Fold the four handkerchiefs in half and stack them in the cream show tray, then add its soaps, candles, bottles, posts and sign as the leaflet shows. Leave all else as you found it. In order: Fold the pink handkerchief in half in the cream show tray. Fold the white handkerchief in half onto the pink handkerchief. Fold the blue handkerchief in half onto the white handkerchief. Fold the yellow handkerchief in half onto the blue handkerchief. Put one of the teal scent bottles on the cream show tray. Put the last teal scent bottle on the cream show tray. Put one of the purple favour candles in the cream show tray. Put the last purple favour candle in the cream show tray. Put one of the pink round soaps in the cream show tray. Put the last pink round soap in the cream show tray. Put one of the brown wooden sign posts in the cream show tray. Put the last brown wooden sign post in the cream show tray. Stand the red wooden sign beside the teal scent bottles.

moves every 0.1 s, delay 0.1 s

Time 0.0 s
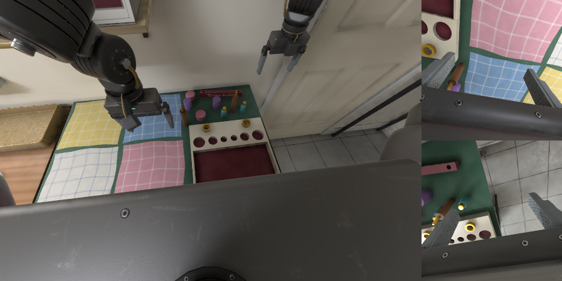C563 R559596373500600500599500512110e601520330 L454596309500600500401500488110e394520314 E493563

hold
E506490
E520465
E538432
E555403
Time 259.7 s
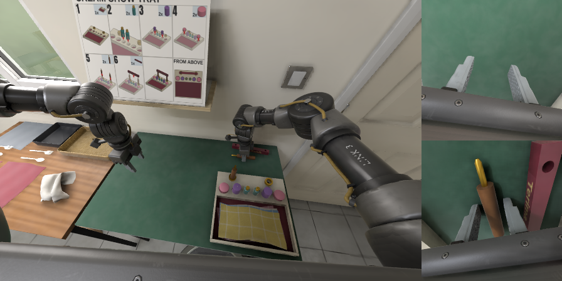C549 R546669367515599498515499599037e569565330 L423630331500600500515500599055e371538310 E503549

hold
R500500500500500500494
hold
hold
R500500500500500500494
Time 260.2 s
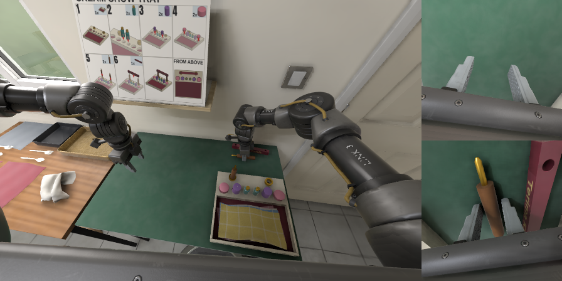C549 R546669367515599498515499599031e569565330 L423630331500600500515500599055e371538310 E503549

hold
R500500499500500500494
hold
R500500500500500500494
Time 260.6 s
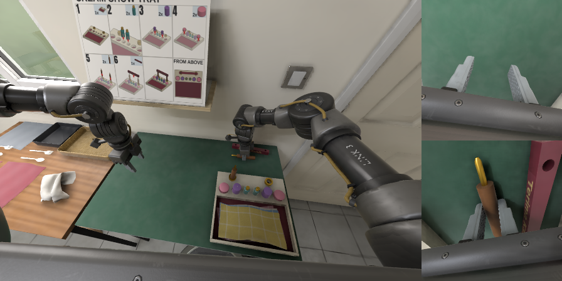C549 R546669367515599498515499599022e569565330 L423630331500600500515500599055e371538310 E503549

hold
R500500500500500500494
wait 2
R500495500
R500490499
R501486499
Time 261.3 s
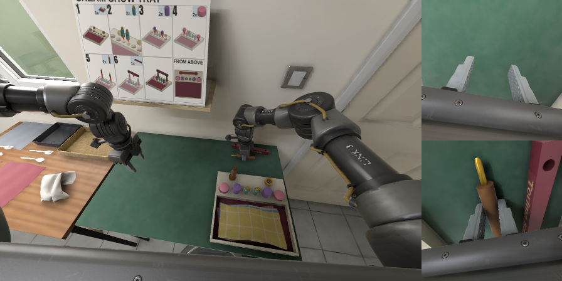C549 R546668367515599498515499599021e569565330 L423630331500600500515500599055e371538310 E503549

R501485499
R501486499500500501500
R501487498500500503500
R501487498500500506500
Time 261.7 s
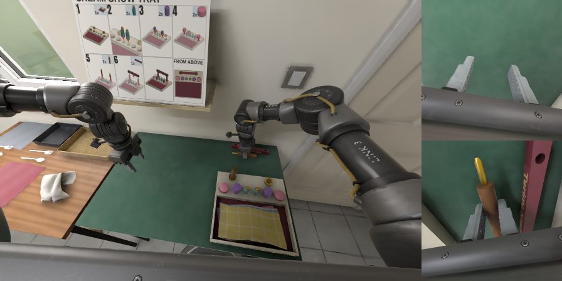C549 R546662367514599499515499599021e573559330 L423630331500600500515500599055e371538310 E503549

R502487497501500508500
R502487496501500509500
R502487495501500510500
R503487494502500511500
